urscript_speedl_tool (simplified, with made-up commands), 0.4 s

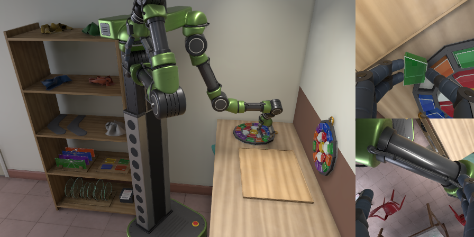R -143 289 1027, 0 100 0, 79 0 -62, 126, tips 0 -75 146, 12 74 147, -12 74 147. L 554 973 1601, 12 99 -6, -68 12 72, 30, tips 0 24 145, 12 -23 147, -12 -23 147. Base. Camera 1855, -1 46 89, 100 2 0

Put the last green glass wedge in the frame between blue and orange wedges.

right: speedl(in_tool([0.002, 0.000, -0.001, 0.00, 0.00, 0.00]), a=5)
right: rq_move(0)
right: set_thumb([0.000, 0.000, 0.000])
right: set_index([0.000, 0.000, 0.000])
right: set_middle([0.000, 0.000, 0.000])
left: speedl(in_tool([-0.127, 0.068, 0.033, -0.21, 0.13, 0.26]), a=5)
left: rq_move(224)
left: set_thumb([0.000, 0.000, 0.000])
left: set_index([0.000, 0.000, 0.000])
left: set_middle([0.000, 0.000, 0.000])
set_base([0.000, 0.000, 0.000])
